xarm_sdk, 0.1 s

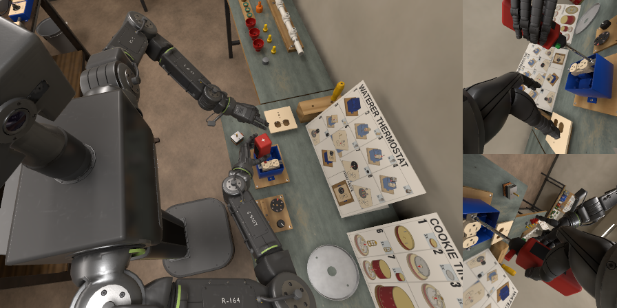R 414 127 233, 90 30 -31, -35 93 -9, 36, tips 14 10 105, 17 59 106, 3 57 106, -10 57 102, -23 76 91. L 421 257 181, 46 6 -89, -71 63 -33, 81, tips 13 10 103, 20 -86 105, 5 -90 105, -8 -34 55, -18 -33 50. Base. Camera 286 -184 953, 3 40 -92, 98 -20 -6
right.set_servo_cartesian([413.6, 126.7, 233.1, -163.2, 71.0, -143.6])
right.set_gripper_position(377)
right.move_thumb(14.3, 9.6, 104.6)
right.move_index(17.4, 58.6, 105.8)
right.move_middle(2.6, 57.4, 105.7)
right.move_ring(-10.3, 56.6, 102.0)
right.move_little(-23.4, 75.9, 90.7)
left.set_servo_cartesian([420.9, 257.1, 180.7, -159.8, 19.3, -124.6])
left.set_gripper_position(850)
left.move_thumb(13.0, 10.1, 103.4)
left.move_index(19.6, -85.7, 105.4)
left.move_middle(5.4, -89.7, 104.9)
left.move_ring(-7.8, -33.5, 55.3)
left.move_little(-17.6, -32.8, 49.9)
base.move(0.0, 0.0, 0.0)

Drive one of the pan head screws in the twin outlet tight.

right.set_servo_cartesian([413.6, 125.6, 224.5, -163.1, 70.6, -143.6])
right.set_gripper_position(220)
right.move_thumb(16.1, 46.5, 93.5)
right.move_index(17.2, 41.3, 100.6)
right.move_middle(4.0, 44.9, 101.1)
right.move_ring(-10.6, 52.0, 101.1)
left.set_servo_cartesian([421.3, 257.2, 180.5, -159.9, 19.3, -124.6])
left.set_gripper_position(849)
left.move_thumb(12.8, 10.1, 103.6)
left.move_index(19.3, -89.0, 104.3)
left.move_middle(5.5, -89.5, 104.8)
left.move_ring(-7.9, -33.4, 54.9)
left.move_little(-17.2, -32.9, 49.3)
base.move(0.0, 0.1, 0.0)
